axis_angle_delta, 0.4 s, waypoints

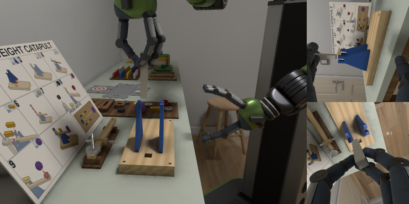R 592 -24 999, -6 9 -99, -53 84 11, 0, tips 0 -9 144, 12 16 146, -12 1 144. L 394 8 838, 77 -64 -4, -3 2 -100, 126, tips 0 75 145, 12 -74 147, -12 -74 147. Base. Camera 868 399 1069, -56 -77 -31, -81 59 0

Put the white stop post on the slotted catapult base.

right position: 1.6 4.0 -8.5; rotation: 0.82 0.57 -0.04 0.5; gripper: 0.0; thumb: 0.0 1.6 -0.8; index: 0.0 -2.4 -1.1; middle: 0.0 -0.4 -0.1
left position: 0.0 -0.1 0.0; rotation: -0.10 0.67 -0.74 0.1
base: 0.0 0.0 0.0
